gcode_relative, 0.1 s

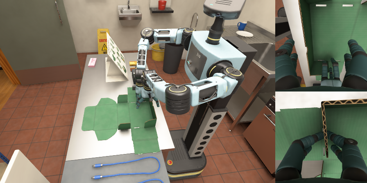R 404 -93 27, -1 0 -100, 4 100 0, 0, tips 18 1 127, 19 14 131, -19 31 131, -19 -31 131. L 376 40 106, -2 0 -100, 100 -2 -2, 112, tips 19 66 131, 19 -65 131, -19 -66 131, -19 65 132. Base. Camera 548 727 834, -11 -74 -66, -99 13 2

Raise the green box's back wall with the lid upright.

T2 G91 G1 X-0.8 Y-0.9 Z-22.0
